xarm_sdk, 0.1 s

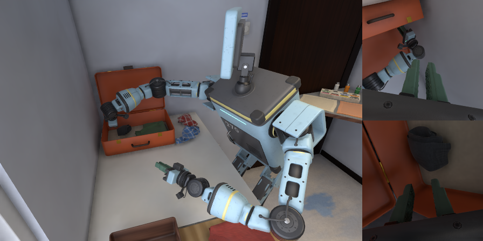R 594 -591 119, -18 -62 -76, 22 73 -65, 28. L 530 -52 151, 37 -93 1, 81 32 49, 12. Base. Camera 773 600 773, -42 -76 -50, -86 50 -3
right.set_servo_cartesian([593.6, -591.1, 118.8, -139.6, 0.3, 163.8])
right.set_gripper_position(217)
left.set_servo_cartesian([530.3, -51.6, 150.7, 89.0, 60.5, 20.6])
left.set_gripper_position(91)
base.move(0.0, 0.0, 0.0)

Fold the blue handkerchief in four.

right.set_servo_cartesian([576.1, -569.5, 144.0, -147.2, 0.0, 164.6])
left.set_servo_cartesian([530.2, -51.8, 150.4, 89.0, 60.6, 20.8])
base.move(0.1, 0.0, 0.0)
